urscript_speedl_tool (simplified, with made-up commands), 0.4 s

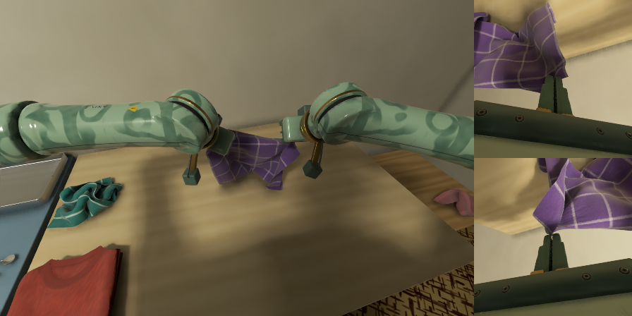R 142 300 416, -7 69 72, -99 1 -11, 2. L -54 300 399, 9 69 72, -91 -24 34, 2. Base. Head 0 42. Camera 1281, 0 67 74, 100 0 0

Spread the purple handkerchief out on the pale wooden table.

right: speedl(in_tool([0.113, 0.023, -0.023, -0.01, 0.20, 0.01]), a=5)
right: rq_move(245)
left: speedl(in_tool([0.109, -0.037, -0.027, 0.06, 0.16, -0.03]), a=5)
left: rq_move(255)
set_base([0.000, 0.000, 0.000])
set_head([0.00, 0.00])
